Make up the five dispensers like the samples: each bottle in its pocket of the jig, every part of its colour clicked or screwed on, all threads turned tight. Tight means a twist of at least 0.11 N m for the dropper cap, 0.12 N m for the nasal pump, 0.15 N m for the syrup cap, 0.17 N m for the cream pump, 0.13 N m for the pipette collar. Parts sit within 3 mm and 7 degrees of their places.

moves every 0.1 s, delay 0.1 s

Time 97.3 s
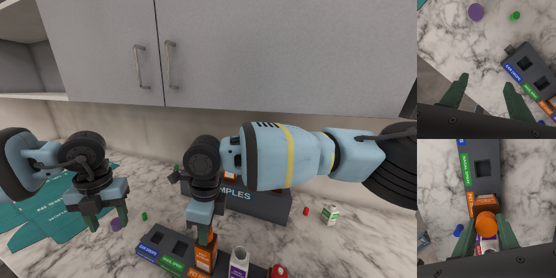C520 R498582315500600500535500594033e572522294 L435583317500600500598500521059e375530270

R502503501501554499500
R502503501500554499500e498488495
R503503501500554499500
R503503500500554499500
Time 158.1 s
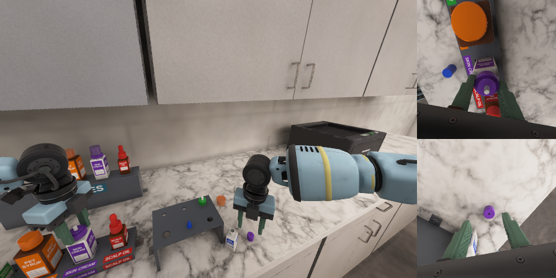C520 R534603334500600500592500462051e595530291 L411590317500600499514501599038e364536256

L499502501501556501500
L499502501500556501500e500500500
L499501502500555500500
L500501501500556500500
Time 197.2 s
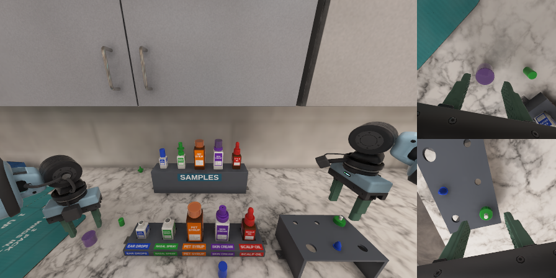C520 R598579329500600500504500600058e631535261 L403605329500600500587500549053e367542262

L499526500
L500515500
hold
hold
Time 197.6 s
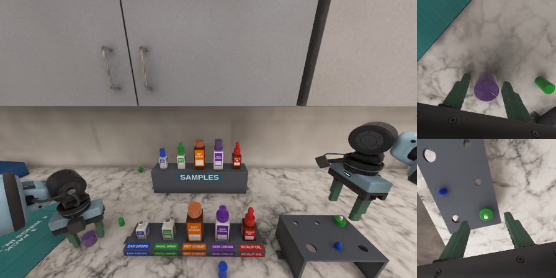C520 R598579329500600500504500600058e631535261 L403615329500600500587500549053e367546262

L500499500500500500460
L500500500500500500460
L500500500500500500460
L500500500500500500490
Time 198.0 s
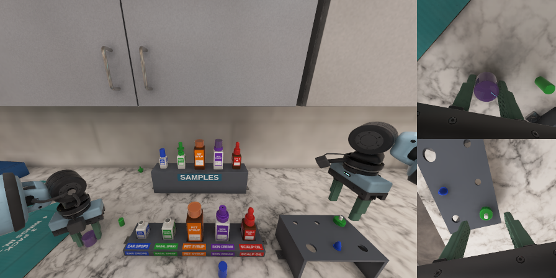C520 R598579329500600500504500600058e631535261 L403615329500600500587500549035e367546262

L501498500500500500490
L504489500500500500490
L511479500
L524473500
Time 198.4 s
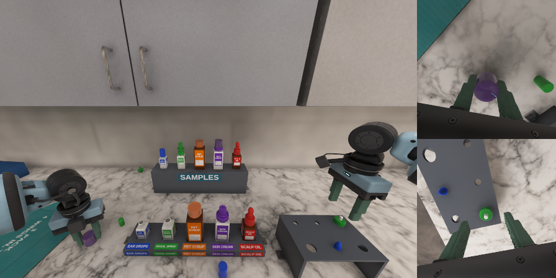C520 R598579329500600500504500600058e631535261 L403613329500600500587500549034e367546262

L536472500
L544471501e517483520
L548472501e520481521
L548472500
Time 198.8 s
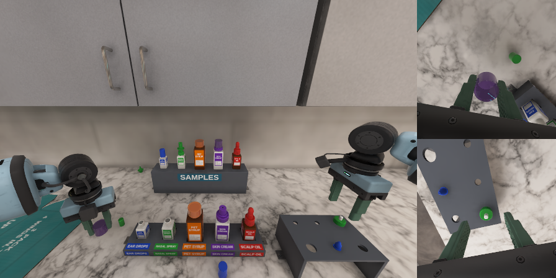C520 R598579329500600500504500600058e631535261 L420599329500600500587500549034e374538270

L549472500
L549475500
L550475501
L551477501e532483520
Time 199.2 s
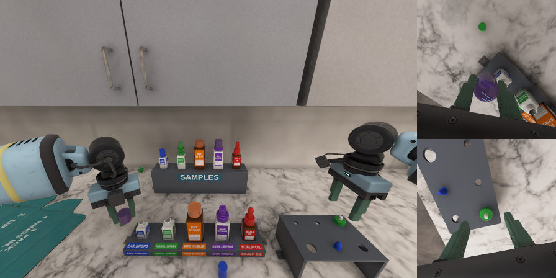C520 R598579329500600500504500600058e631535261 L438589330500600500587500549034e382534278

L552478500e536483520
L552478500e537485518
R500499500 L552478500e540486517
L552482500e542487515
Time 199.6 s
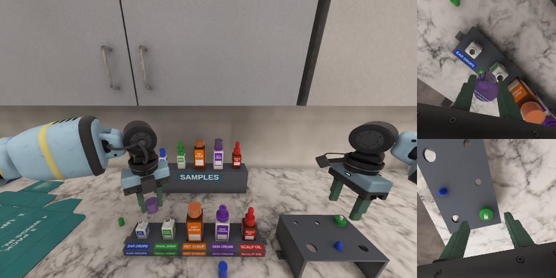C520 R598579329500600500504500600058e631535261 L460579330500600500587500550034e397526286

L553485501e545490514
L555492501e546494512
L556498501e549498511
L555500501e550498508
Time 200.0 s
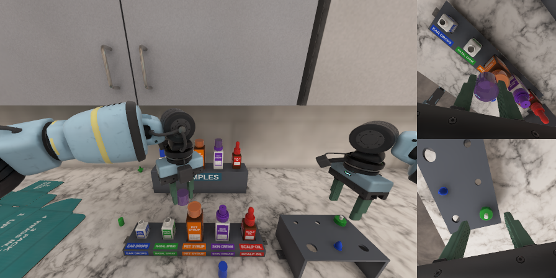C520 R598578329500600500504500600058e631535261 L483572330500600500587500550034e417522292

L552502500
L542502500
L530503500
L516501501
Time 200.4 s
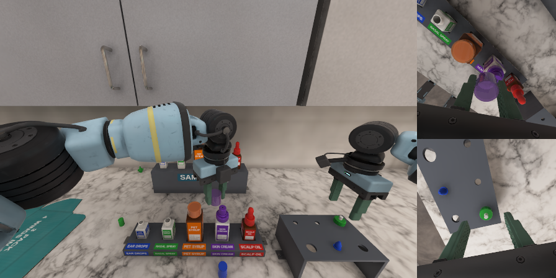C520 R598579329500600500504500600058e631535261 L505573331499600500587500550034e437522295

L505501500
hold
hold
L499511502
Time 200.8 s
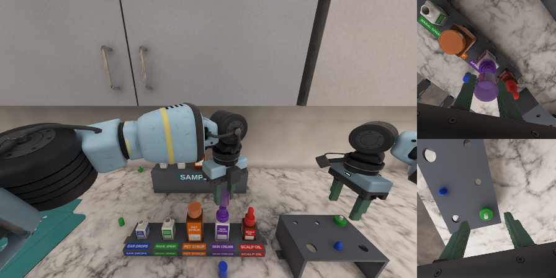C520 R598579329500600500504500600058e631535261 L509573331500600501587500550034e442523295

L500521504
L500525503
L500521501
L499516500
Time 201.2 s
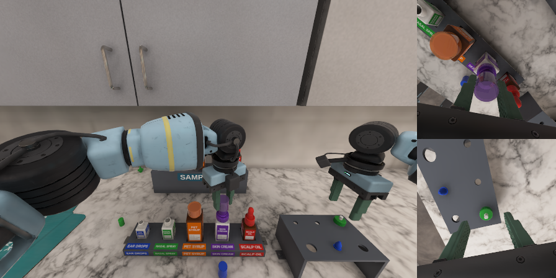C520 R598579329500600500504500600058e631535261 L509581332500600500587500550034e441526296

L500512500
L500507500
hold
hold
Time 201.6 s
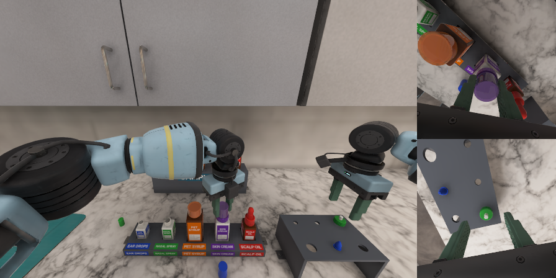C520 R598579329500600500504500600058e631535261 L509586332500600501587500550034e441529297

L500504500
L500507500
L500510500
L500513500499500500500
L500515501
L500517501
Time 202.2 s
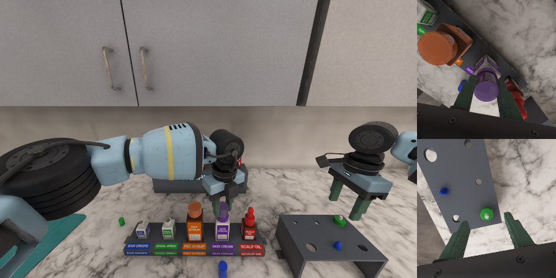C520 R598579329500600500504500600058e631535261 L509586332500600501587499550034e441529298

hold
L500515500
L500511500
L500507500
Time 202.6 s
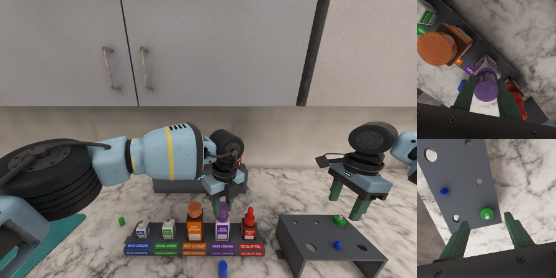C520 R598579329500600500504500600058e631535262 L509586332500600501587500550034e441530298

L500502500
L500498500
L500495500
L500494500
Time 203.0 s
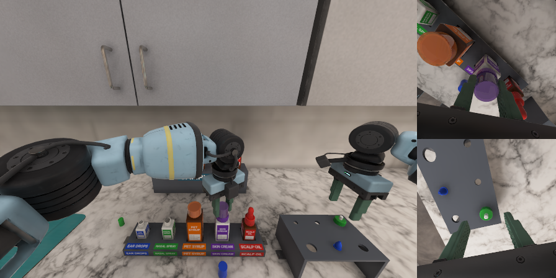C520 R598579329500600500504500600058e631535261 L509586332500600500587500550034e441529297

hold
hold
hold
L500503500
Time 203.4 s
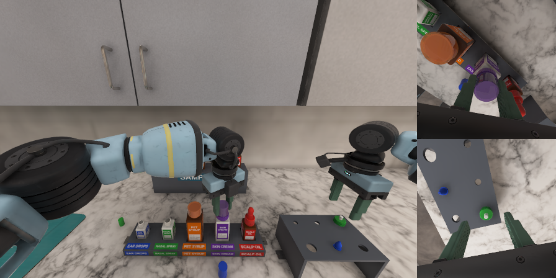C520 R598578329500600500504500600058e631535261 L509584332500600500587500550034e441529297

L500506500
L500505500
L500502500
hold
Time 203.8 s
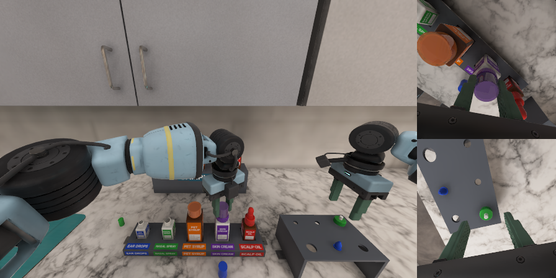C520 R598579329500600500504500600058e631535261 L509586332500600500587500550034e441529297

hold
L500501500500500500518
hold
hold
hold
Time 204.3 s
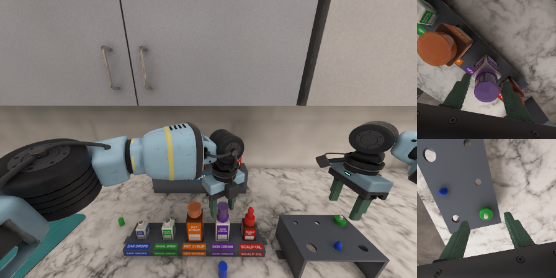C520 R598579329500600500504500600058e631535261 L509586332500600500587500550052e441530297

L500493500
L500482500
L500474499e502484495
L500474499
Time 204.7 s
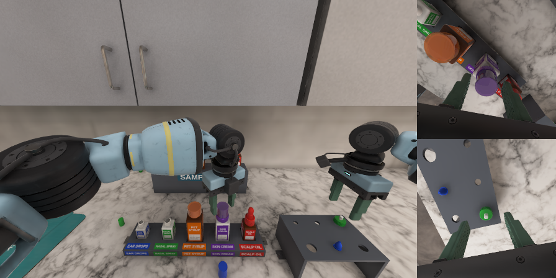C520 R598578329500600500504500600058e631535261 L509580332500600500587500550052e441526296

L500481500
L500491500
hold
hold
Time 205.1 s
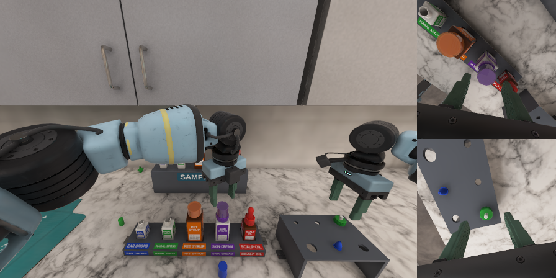C520 R598578329500600500504500600058e631535261 L509574332500600500587500549052e442523295

hold
R503513499500500500487
R505526499
R504530499
R502525500e503506498
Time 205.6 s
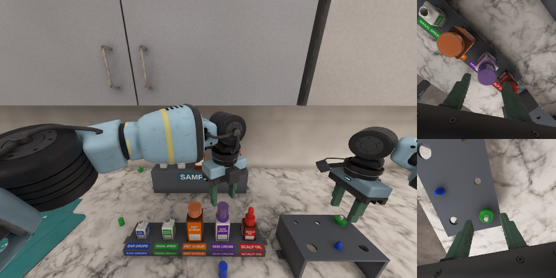C520 R599584328500600500504500600045e632537260 L509574332500600500587500550052e442523295

R500515499
hold
R500501500
hold
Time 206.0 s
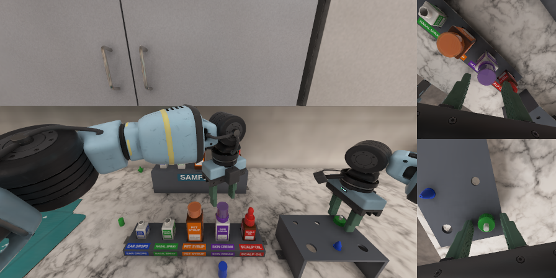C520 R600591328500600500504500600045e633539260 L509575332500600500587500550052e442523295

hold
hold
R499500500500500500477
hold
R500500500
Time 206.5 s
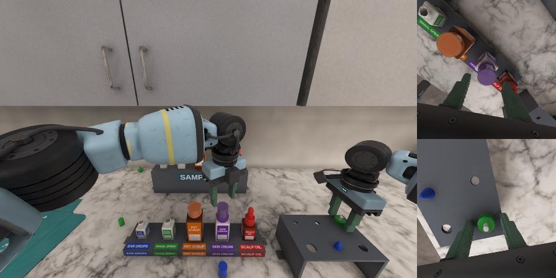C520 R600591328500600500504500600040e633539260 L509575332500600500587500550052e442523295

hold
R501493500 L494499498
R500481500500500500496 L483498495
R499469500 L469497492
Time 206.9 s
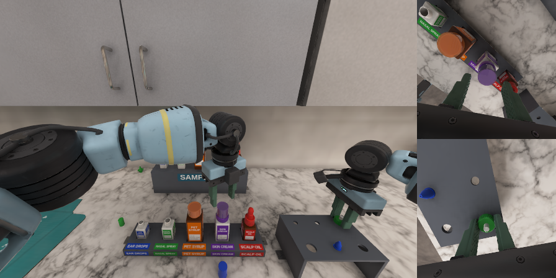C520 R600590328500600500504500600025e633539260 L508575331500600500587500550052e440523295

R498461500500499500500 L458497489
R495463500500497500500 L452498486
R490473499500493499500e494486504 L450499485
R481483498500486499500 L449500486
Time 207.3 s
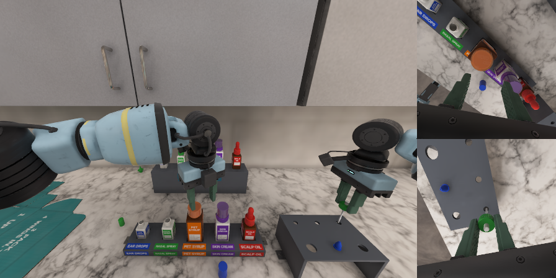C520 R599575328500600500502500600025e632535261 L492573327500600500587500550052e423522294

R472488498500478500500 L449501486e451500483
R463490497499472500500 L450504486e454502481
R457490497499468500500 L450505486e455506479
R453490497500466500500 L450506486e457508477
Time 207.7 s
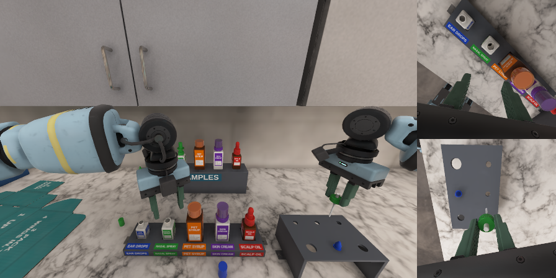C520 R587569328500600500472500596025e627531265 L470574320500600500587499550052e401522287

R453490496500465501500 L451507487e460508475
R454491496500465501500 L458507488
R454492496500465500500e476491520 L469506491
R453493497500465500500e474489519 L481504494
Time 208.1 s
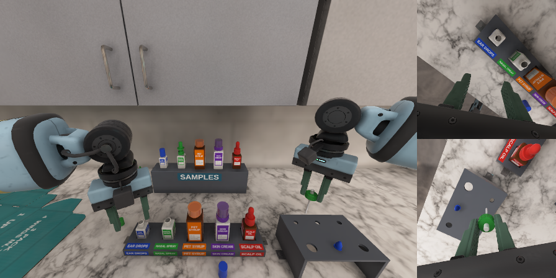C520 R567564326500600500428500570025e619527273 L450577314501600500587499549052e384526276

R453493497500465500500 L492502498
R454494497499465500500
R454494497499465501500
R454495496500465501500 L500500500
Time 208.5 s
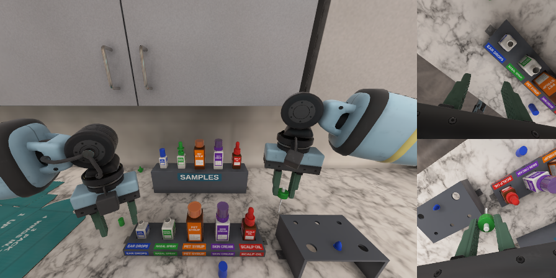C520 R547561325500600500403500524025e607524282 L445578313500600500587500549052e380527273

R454495496500466500500e465494516
R453495497500466500500e463495515
R453496497500465500500e462498514
R456498497500466501500e464500512
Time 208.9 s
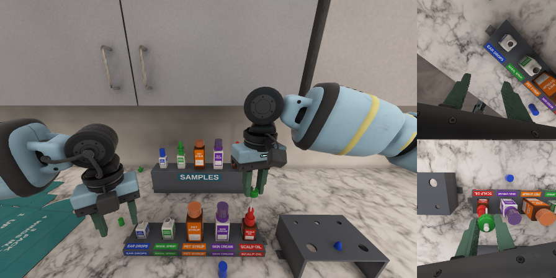C520 R526559324500600500404500472025e592522289 L445578313500600500587500549052e380527273

R460498497500470501500e467500509
R467498497500476500500e471498506
R476500498500482500500
R486500499500489501500
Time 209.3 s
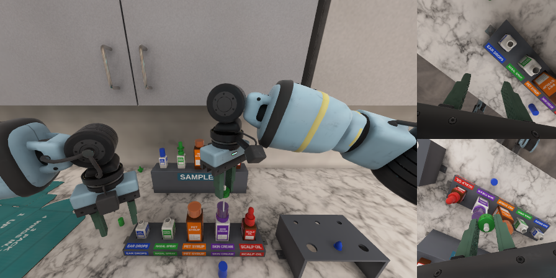C520 R509558323500600500426500433025e577522293 L445578313500600500587500550052e380527273

R495501500
hold
R500500500500500500500
hold
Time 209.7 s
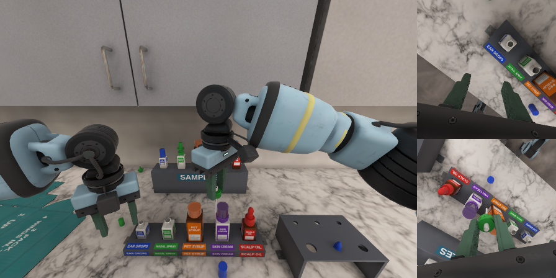C520 R505558323499600500432499426025e574522294 L445578313500600500587500549052e380527273

B500501499
B501505496
B502512492
B503518488
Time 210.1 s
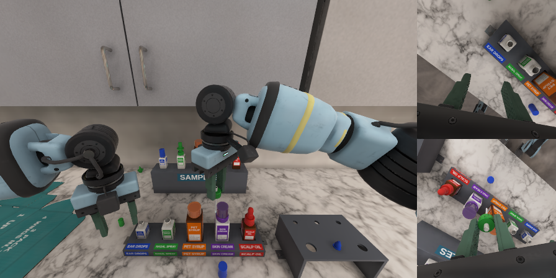C520 R505558323499600500433499426025e573522294 L445578313500600500587500550052e379527273

B503524485
B504528482
B505532480
B506534478
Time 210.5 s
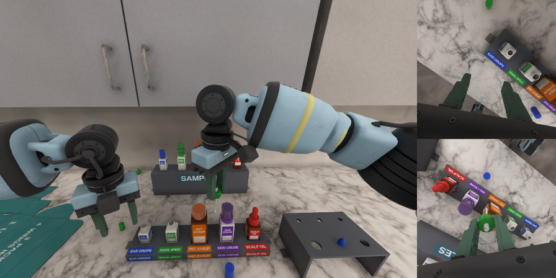C520 R505558323499600500433499426025e574522294 L445578313500600500587500550052e379527273

B506535477
B505535477
B505534478
B505531479
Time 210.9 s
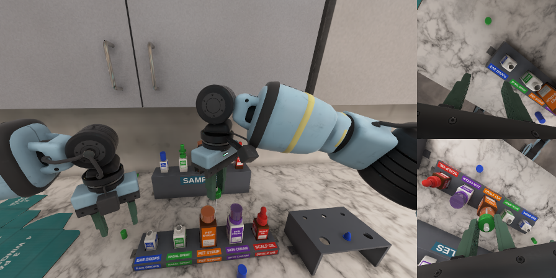C520 R505558322500600500433499426025e574522294 L445578313500600500587500550052e380527273

B505528481
R501500501 B504524484
B503519488
B502513492
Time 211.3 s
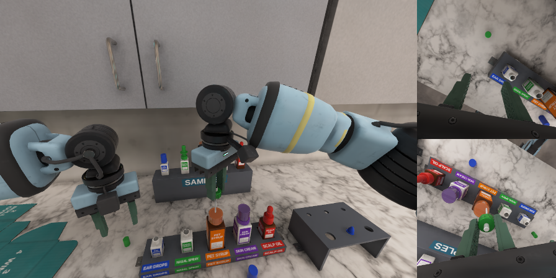C520 R505558323500600500433499426025e574522294 L445578313500600500587500549052e380527273

B501507496
B500503498
B499505496
B499512492
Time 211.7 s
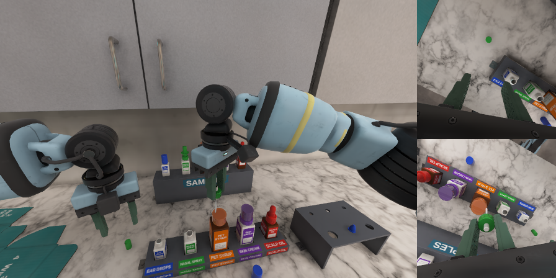C520 R505558323500600500433499426025e574522294 L445578313500600500587500549052e380527273

B499519488
B500524484
B499528481
B499532479
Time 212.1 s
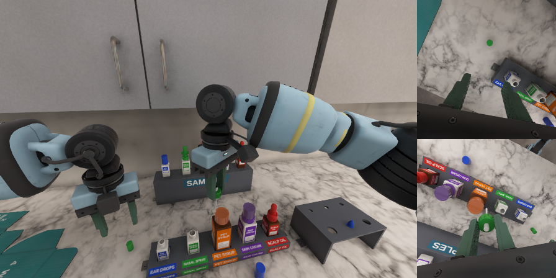C520 R505558323499600500433499426025e574522294 L445578313500600500587500550052e380527273

B499534478
B499535477
B499535476
B499534477
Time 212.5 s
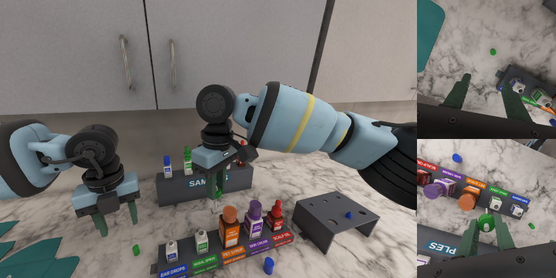C520 R505558323499600500433499426025e574522294 L445578313500600500587500550052e380527273

B499532479
B499528482
B499523484
B500518488
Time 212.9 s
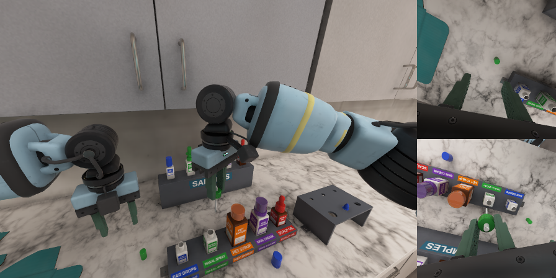C520 R505558323500600500433499426025e574522294 L445578313500600500587500549052e380527273

R502500500 B500512492
B500506496
hold
hold
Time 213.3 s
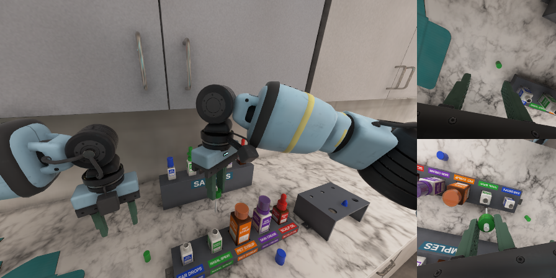C520 R505558322500600500433499426025e574522294 L445578313500600500587500549052e380527273

hold
hold
hold
R500509500
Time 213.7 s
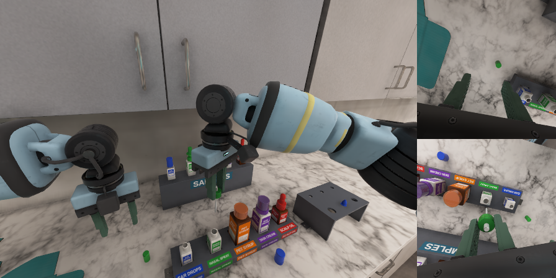C520 R505558323499600500433499426025e574522294 L445578313500600500587500550052e380527273

R501519501
R501529502
R501532502
R501529501e505513503
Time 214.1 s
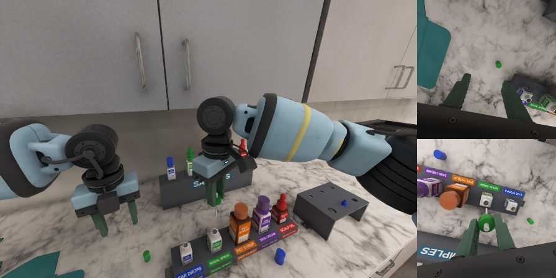C520 R505565323500600500433500426025e575526295 L445578313500600500587500549052e380527273

R501520501e505508501
R500510500
hold
R500500500
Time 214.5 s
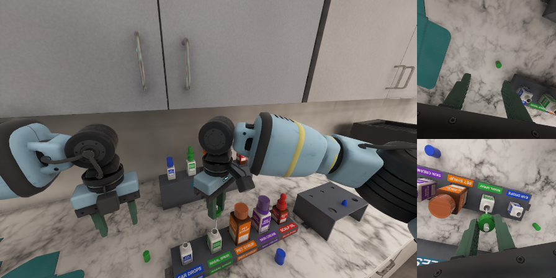C520 R506574323500600500432500426025e576531296 L445578313500600500587500549052e380527273

hold
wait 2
R498509501
R496519502
R497529501
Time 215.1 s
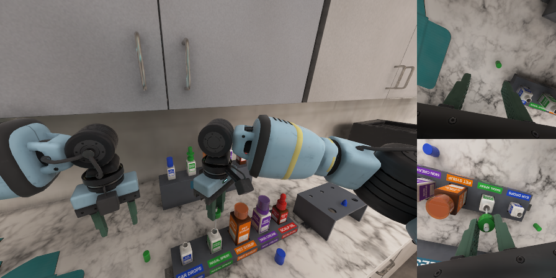C520 R505577324500600500432500426025e576531297 L445578313500600500587500550052e380527273

R498532500
R500529500e502513502
R500523500500500501500e502509501
R500517500
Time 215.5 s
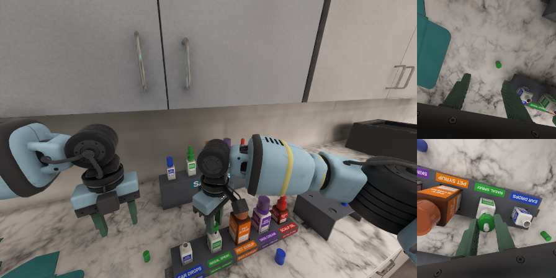C520 R505590324500600500432500426025e576538298 L445578313500600500587500550052e380527273

R500513500
R500508500
R500506500499500500505
R500506500499500500500
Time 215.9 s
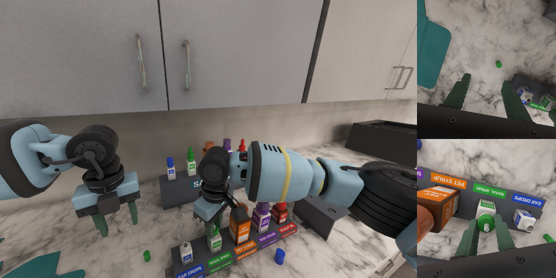C520 R505593324499600500432500426026e577540299 L445579313500600500587500549052e380528274

hold
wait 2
R500499500
R500493500
R500492500
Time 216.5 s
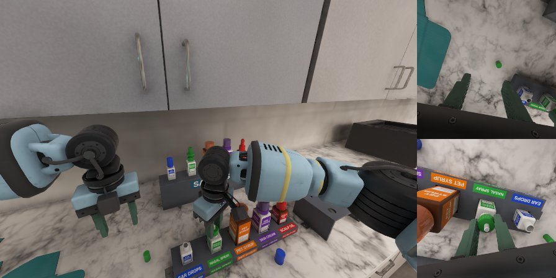C520 R505593324499600500432499426026e577540298 L445579313500600500587500549052e380527273

hold
hold
hold
R501504500
R501508500
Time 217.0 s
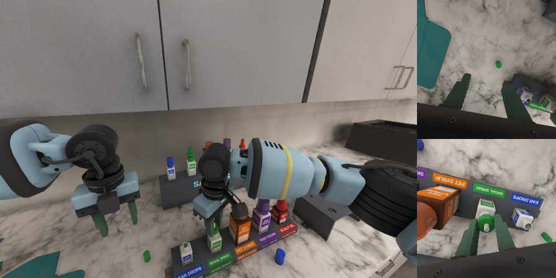C520 R505591324499600500432499426026e577540298 L445578313500600500587500549052e380527273

R501510500
R500509500
hold
hold
